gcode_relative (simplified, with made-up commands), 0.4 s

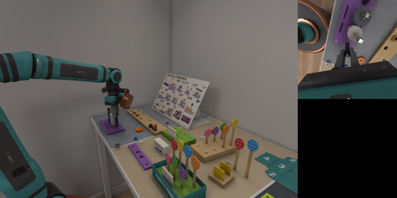R 491 20 905, 0 1 -100, 96 27 0, 16. Base. Camera -48 -721 1281, 71 63 -31, 66 -75 -4

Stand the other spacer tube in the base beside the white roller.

G91 G1 X0.0 Y-0.5 Z-9.0 A0.0 B0.0 C0.0 S9.8
